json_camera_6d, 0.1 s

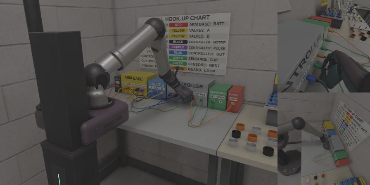R 296 48 1385, 21 69 69, 82 26 -50, 0, tips 18 36 105, 20 54 108, 7 43 72, -10 40 64, -21 39 58. Base. Camera 509, -4 -96 -29
{"arm": {"position": [0.296, 0.048, 1.385], "rotation": [0.525, -0.679, 0.513, 0.825, 0.257, -0.504], "gripper": 0.000, "thumb": [0.018, 0.036, 0.105], "index": [0.020, 0.054, 0.108], "middle": [0.007, 0.043, 0.072], "ring": [-0.010, 0.040, 0.064], "little": [-0.021, 0.039, 0.058]}, "base": [0.000, 0.000, 0.000]}

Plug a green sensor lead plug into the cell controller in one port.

{"arm": {"position": [0.298, 0.045, 1.390], "rotation": [0.538, -0.676, 0.504, 0.814, 0.262, -0.518], "gripper": 0.000, "thumb": [0.019, 0.047, 0.099], "index": [0.021, 0.041, 0.100], "middle": [0.007, 0.043, 0.069], "ring": [-0.010, 0.040, 0.061], "little": [-0.020, 0.039, 0.056]}, "base": [0.000, 0.000, 0.000]}
